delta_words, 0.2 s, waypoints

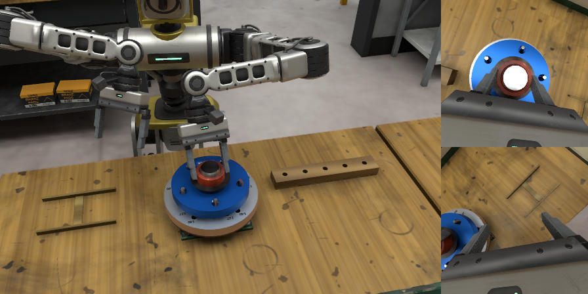R -255 671 823, -17 86 -48, -93 1 37, 110. L -33 709 746, 15 86 -49, -96 0 -29, 68. Camera 841, -1 65 76, 100 1 0

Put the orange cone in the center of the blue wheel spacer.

R right 0 open 1 L right 1 down 1 tipaway 1 close 10
